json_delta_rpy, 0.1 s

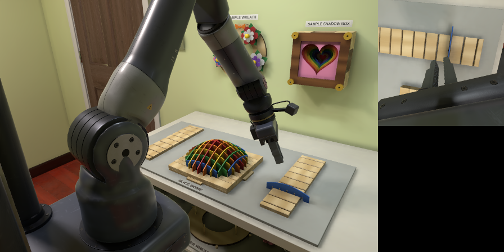R 511 -134 118, 15 -35 -92, -91 -41 1, 13. Base. Camera -180 -404 518, 69 61 -38, 64 -76 -5

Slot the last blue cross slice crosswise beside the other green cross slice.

{"arm": {"position": {"x": -1.6, "y": -8.6, "z": -1.6}, "rotation": {"roll": 0.0, "pitch": 0.1, "yaw": -4.2}}}
